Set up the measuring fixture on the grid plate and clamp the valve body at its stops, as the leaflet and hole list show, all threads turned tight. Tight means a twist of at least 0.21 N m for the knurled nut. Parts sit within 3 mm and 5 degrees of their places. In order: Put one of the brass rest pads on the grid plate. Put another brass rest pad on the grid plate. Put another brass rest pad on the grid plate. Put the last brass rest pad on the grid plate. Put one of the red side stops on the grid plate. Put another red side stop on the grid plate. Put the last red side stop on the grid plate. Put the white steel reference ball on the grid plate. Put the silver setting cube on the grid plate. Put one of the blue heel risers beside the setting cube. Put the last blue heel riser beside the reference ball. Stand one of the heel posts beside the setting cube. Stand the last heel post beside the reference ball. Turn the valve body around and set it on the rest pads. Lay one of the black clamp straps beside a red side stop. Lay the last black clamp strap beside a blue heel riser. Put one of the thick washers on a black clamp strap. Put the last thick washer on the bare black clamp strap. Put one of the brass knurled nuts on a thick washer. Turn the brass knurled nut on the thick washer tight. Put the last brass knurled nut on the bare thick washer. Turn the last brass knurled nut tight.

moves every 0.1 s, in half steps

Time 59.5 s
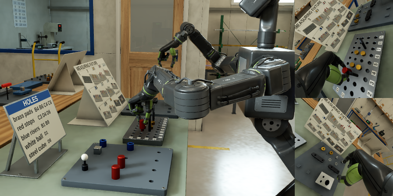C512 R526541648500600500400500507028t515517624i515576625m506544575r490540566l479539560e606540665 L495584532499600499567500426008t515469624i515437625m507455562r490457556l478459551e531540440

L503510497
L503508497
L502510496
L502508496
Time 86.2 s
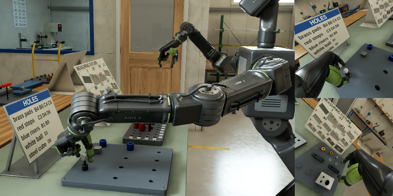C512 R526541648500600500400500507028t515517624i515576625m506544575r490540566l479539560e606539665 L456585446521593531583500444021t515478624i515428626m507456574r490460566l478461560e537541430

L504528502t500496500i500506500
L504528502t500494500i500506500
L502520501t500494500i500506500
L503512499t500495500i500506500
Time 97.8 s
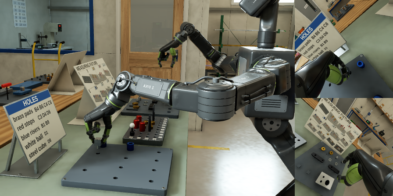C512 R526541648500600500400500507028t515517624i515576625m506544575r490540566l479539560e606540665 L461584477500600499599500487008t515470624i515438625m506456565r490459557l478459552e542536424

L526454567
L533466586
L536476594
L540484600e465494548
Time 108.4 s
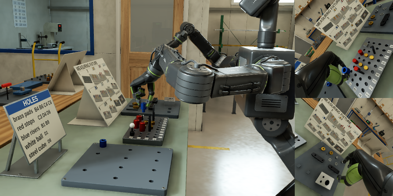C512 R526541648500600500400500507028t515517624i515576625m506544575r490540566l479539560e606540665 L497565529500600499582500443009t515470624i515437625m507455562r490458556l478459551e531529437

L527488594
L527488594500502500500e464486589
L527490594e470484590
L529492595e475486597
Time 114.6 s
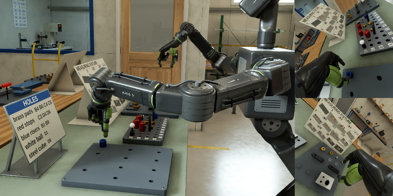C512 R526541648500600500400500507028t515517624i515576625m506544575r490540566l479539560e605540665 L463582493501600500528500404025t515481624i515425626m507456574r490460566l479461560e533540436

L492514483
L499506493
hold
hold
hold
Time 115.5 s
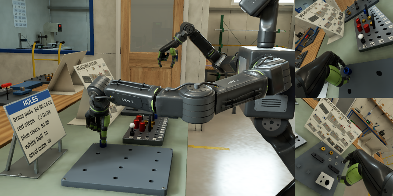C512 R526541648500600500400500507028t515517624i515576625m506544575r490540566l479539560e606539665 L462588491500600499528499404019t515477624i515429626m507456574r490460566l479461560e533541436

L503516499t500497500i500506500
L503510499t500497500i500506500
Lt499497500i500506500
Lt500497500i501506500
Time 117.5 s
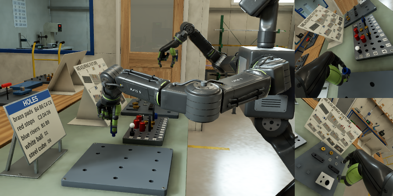C512 R526541648500600500400500507028t515517624i515576625m506544575r490540566l479539560e606539665 L473579498500600499529499404010t515472624i516439626m507455563r490459557l478459551e536539431

L569474541e514484478
L569478541500498500500r500498499l500499500
L569480541
L571486541
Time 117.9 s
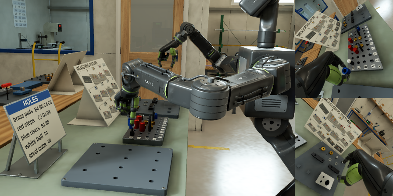C512 R526541648500600500400500507028t515517624i515576625m506544575r490540566l479539560e606539665 L487575508499600499530499405010t515472624i516439626m507455563r490457556l478458551e539536427

L569496541501498498500
L564516538
L556534532
L537542519
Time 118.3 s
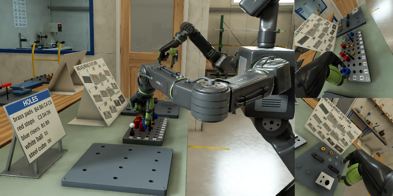C512 R526541648500600500400500507028t515517624i515576625m506544575r490540566l479539560e606539665 L500580516500600499531499405010t515472624i516439626m507455563r490457556l478458551e540538426

L518540508
L506526501
L503510499
L501500498
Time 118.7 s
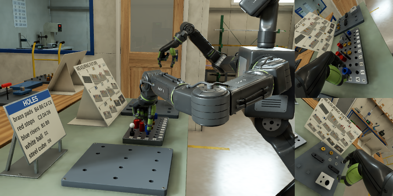C512 R526541648500600500400500507028t515517624i515576625m506544575r490540566l479539560e606540665 L501585517500600499531499405010t515472624i516439626m507455563r490457556l478458551e540540426

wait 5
L501500498
L501504498
L501508498500498500500
L501508498
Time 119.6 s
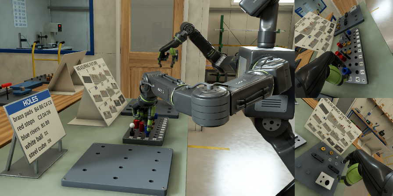C512 R526541648500600500400500507028t515517624i515576625m506544575r490540566l479539560e606539665 L501586517500600499531499405010t515472624i516439626m507455563r490457556l478458551e540541427

L503508499
L503508499
L501508498
L501508498
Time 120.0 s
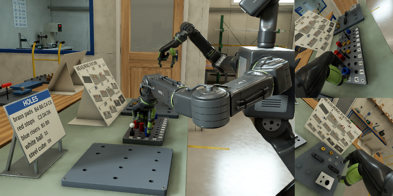C512 R526541648500600500400500507028t515517624i515576625m506544575r490540566l479539560e606539665 L501588517500600499531499405010t515472624i516439626m507455563r490457556l478458551e540542427

L501510498
L503510499
L503506499
hold
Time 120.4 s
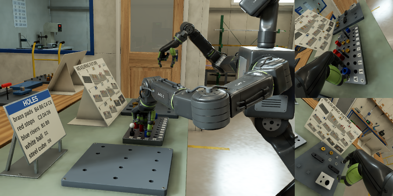C512 R526541648500600500400500507028t515517624i515576625m506544575r490540566l479539560e606539665 L501590517500600499532499405010t515472624i516439625m507455563r490457556l478458551e541542427

hold
R491506500500496500500t500503500i500497500 Lt501491498i501508498
R478516501500490500500t501511498i501489498m500500498r500500498l500500498 L502498496t500499500i500501500
R463528505502486501500t500504500i500496500m500500499r500501500l500499500 L501496498t500502500i500498500
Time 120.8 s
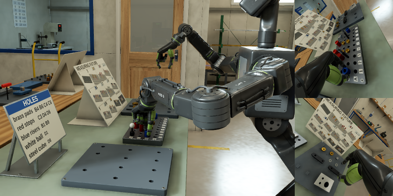C512 R523543648500600500400500502019t516523624i516570625m506544574r490540565l479539559e604541664 L501590517500600499531499405012t515473624i515438626m507455563r490457556l478458551e541542427

R448536507502482501500t500511498i501489498m500500498r500500498l500500499 L501492498t500504500i500496500
R435548508500480500500t499497501i499504501m500500501r500500501l500500501 L503480499t500510500i500488499m500500502r500501502l500501501
R425556510500480500500 L503468495502498501500t500512500i500486499m500503504r500504504l501502505e499480497
R422560511502482501500 L501460478502492501500t500506500i500490500m500502507r500501505l500501503
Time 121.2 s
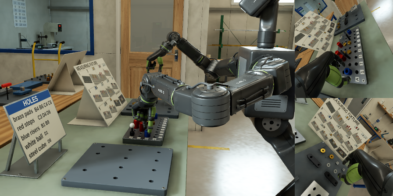C512 R508555651501600500401501487020t515522624i515572625m506544574r490540566l479539559e594547661 L500585516500600499533500405028t515484624i515425625m507457566r490459559l478460554e540540426

R425562510501482503500i500502500 L500454456500482500500t500501500i500496500m499501507r500501503l501502503
R430568509501480503500 L500454434500472500500m499499506r500499504l501502503
R435572508502480501500 L497456420500464500500m500499504
R449572505502486501500 L498460413500460500500r500499503l500500502
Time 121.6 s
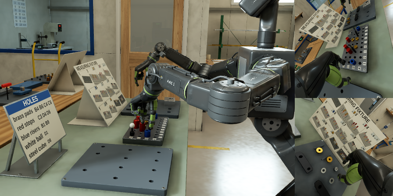C512 R493570653501600500404501473022t515521624i515573625m506544574r490540566l479539560e583553655 L500576502500600500553500415028t515483624i515423625m506456573r490459563l479462557e549535417

R463570505501490503500 L497462411500458500500m500500502r500500502l500500501
R478560505 L499466411500458500500l500500501
R490546502 L499466411500458500500l500500501
R498524499 L498466413498458499500r500501501
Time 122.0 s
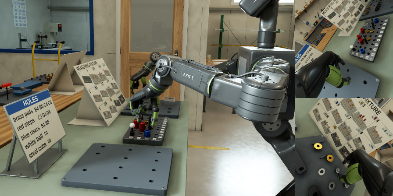C512 R488583653500600500405500470022t515521624i515573625m506544574r490540566l479539560e580557652 L500569482500600500577500436028t515483624i515423625m506457574r490459565l479462559e563532408

R500508500 L496464412498460499500l500499501
L496466412500460500500
L496466412500460500500
L498466418498468499500
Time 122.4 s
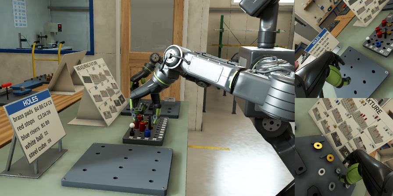C512 R488583654500600500405500470022t515521624i515573625m506544574r490540566l479539560e580558652 L499561464500600500592500462028t515483624i515423625m506457575r490460566l478461559e574529403

L497468424497476501500
L498476437499488502500
L499482453500496500500
L501488474
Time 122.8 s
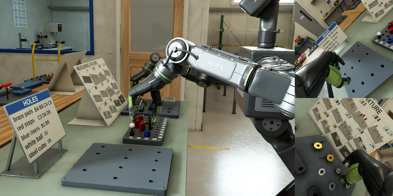C512 R488583654500600500405500470022t515521624i515573625m506544574r490540566l479539560e580558652 L498557451500600500595500469028t515483624i515423625m506457575r490460566l478461560e581528401

L501494489
hold
hold
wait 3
L504498502
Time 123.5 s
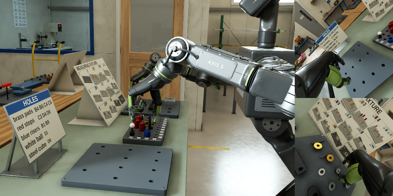C512 R488583654500600500405500470022t515521624i515573625m506544574r490540566l479539560e580558652 L498557451500600500595500469028t515483624i515423625m506457575r490460566l478461560e582528401

L503498503
hold
hold
hold
R503508499t500506500i500495500
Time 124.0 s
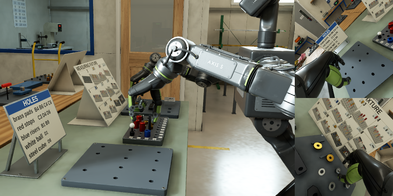C512 R488583654500600500405500470022t515521624i515573625m506544574r490540566l479539560e580558652 L498557451500600500595500469028t515483624i515423625m506457575r490460566l478461560e582528401

R504520502502500501500
R504524502t500506500i500495500
R502524501t500505500i500495500
R502522501t500504500i500495500
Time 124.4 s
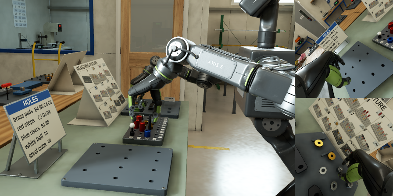C512 R488588654500600501405500470012t515528625i515567625m506544574r490540566l479539560e581560651 L498557451500600500595500469028t515483624i515423625m506457575r490460566l478461560e582528401

R502520501t500504500i500495500
R503514499t500504500i500495500
R503510499t500500499i500497500
Rt501506498i501494498m500500499r500500499l500500499
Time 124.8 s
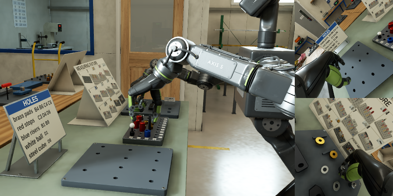C512 R488592654500600501405500470008t515531625i515563626m506544574r490540566l479539560e582561651 L498557451500600500595500469028t515483624i515423625m506457575r490460566l478461560e582528401

Rt501512496i502488496m500500497r500500497l500500497
Rt502518495i503484494l501500497
Rt502517495m500500497r500500497
Rm500500497r500500497l501501498
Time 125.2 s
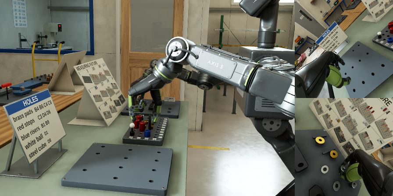C512 R488592654500600501405500470005t515532624i516562625m507544571r490540563l479539557e582561651 L498557451500600500595500469028t515483624i515423625m506457575r490460566l478461560e582528401

Rm500500497l501500498
Rm500500497r500500497l500500498
Rm500500497l500500498
Rm500500497r500501497l500500498
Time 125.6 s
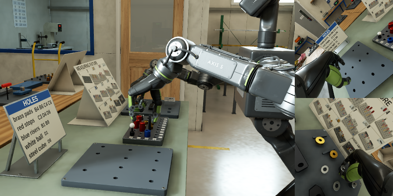C512 R488592654500600501405500470005t515532624i516562625m507544568r490540560l479540554e582561651 L498557451500600500595500469028t515483624i515423625m506457575r490460566l478461560e582528401

R502492501
R502486501m500500497l500501498
R503478499r499501498
R503474497
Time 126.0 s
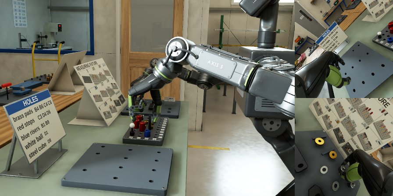C512 R488590654500600501405500470005t515532624i516562625m507544564r490541557l479541552e582560651 L498557451500600500595500469028t515483624i515423625m506457575r490460566l478461560e582528401

R505466489
R509456476m500501499r500502499l500501499
R517458448500498500500 L503498499
R523466425
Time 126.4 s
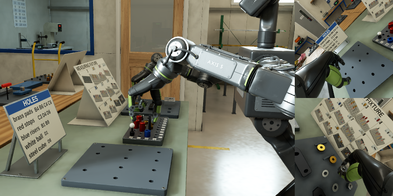C512 R490582648499600501405500470006t515532624i516562625m507545563r490543556l478542551e582559652 L498557451500600500595500469028t515483624i515423625m506457575r490460566l478461560e582528401

R528478410
R531482404500498500500
R532488402
R530490401498498499500
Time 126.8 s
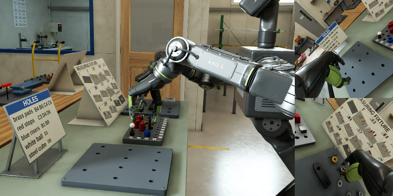C512 R496579628499600502405500469006t515532624i516562625m507545563r490543556l478542551e584561652 L499557451500600500595500469028t515483624i515423625m506457575r490460566l478461560e582528401

R529492403
R531492404498498499500
R532492402
R529492403
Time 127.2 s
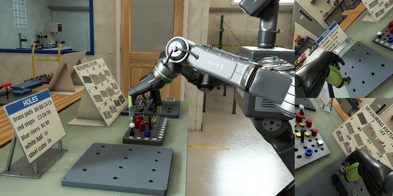C512 R502577607500600501405500468006t515532624i516562625m507545563r490543556l478542551e581564649 L498557451500600500595500469028t515483624i515423625m506457575r490460566l478461560e582528401

R529492403499498502500
R530494406
R528500414498498499500
R525506421
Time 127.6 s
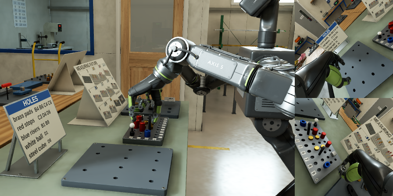C512 R508577586499600501406500467006t515532624i516562625m507545563r490543556l478542551e575568642 L498557451500600500595500469028t515483624i515423625m506457575r490460566l478461560e582528401

R519512440
R513514462
R508512482t503516495
R505506494
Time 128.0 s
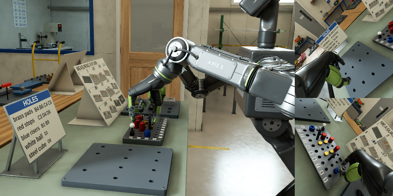C512 R511580577500600501406500467006t515532624i516562625m507545563r490543556l478542551e571571638 L498557451500600500595500469028t515483624i515423625m506457575r490460566l478461560e582528401

hold
hold
hold
hold
R503498503
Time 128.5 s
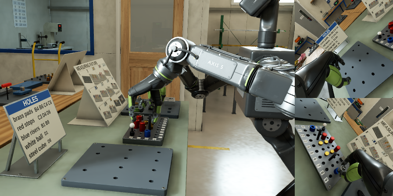C512 R511580576500600501406500467006t516532624i516562625m507545563r490543556l478542551e571571638 L498557451500600500595500469028t515483624i515423625m506457575r490460566l478461560e582528401

hold
R503498503
R503498503
hold
hold
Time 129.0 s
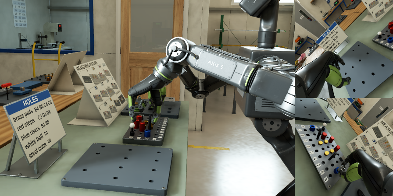C512 R511580577500600501406500467006t516532624i516562625m507545563r490543556l478542551e572571638 L498557451500600500595500469028t515483624i515423625m506457575r490460566l478461560e582528401

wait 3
R501500503
R497504505
R497506505
R500508504
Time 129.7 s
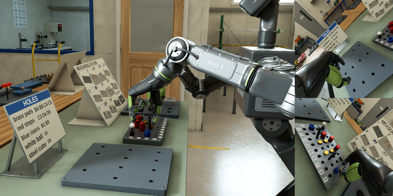C512 R510582577500600501406500467006t516532624i516562625m507545563r490543556l478542551e572571638 L498557451500600500595500469028t515483624i515423625m506457575r490460566l478461560e582528401

R501508503500500500500
R502510501
R504510502
R504510502
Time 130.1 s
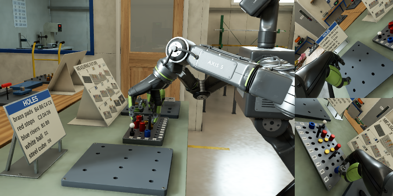C512 R511584578500600501406500467006t516532624i516562625m507545563r490543556l478542551e573572638 L498557451500600500595500469028t515483624i515423625m506457575r490460566l478461560e582528401

R502508501
R501510503
R501508503
hold
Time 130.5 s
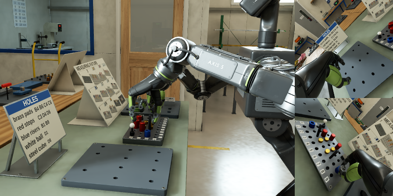C512 R510586577499600501406500467006t516532624i516561625m507545563r490543556l478542551e574573638 L499557451500600500595500469028t515483624i515423625m506457575r490460566l478461560e582528401

hold
R503504503t501514496i501487496
R503502503t500506498i500494498
R503498503t500499500i500501500
R503494503t500497500i501503500
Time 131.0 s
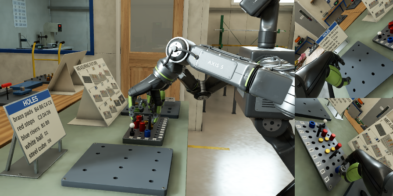C512 R510585578500600501406500466007t516531624i516562625m507545563r490543556l478542551e574573638 L498557451500600500595500469028t515483624i515423625m506457575r490460566l478461560e581528401

R503482503t500495500i501504500
R502470505t500490500i500510500m500499504r500498504l500499503
R498466523t499492500i499508500m500498507r500499504
R494470548m500498507r500498507l501498506
